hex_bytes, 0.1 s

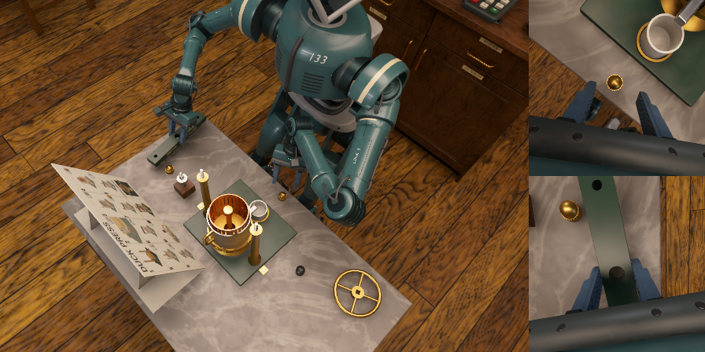R -257 1142 822, -20 94 -26, -80 0 60, 40. L 110 1120 634, -14 91 -40, -95 -1 32, 56. Base. Camera 1178, 3 86 51, 100 -4 0

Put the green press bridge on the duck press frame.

85476B6F385A803728BB68008008008008008007C9800800800
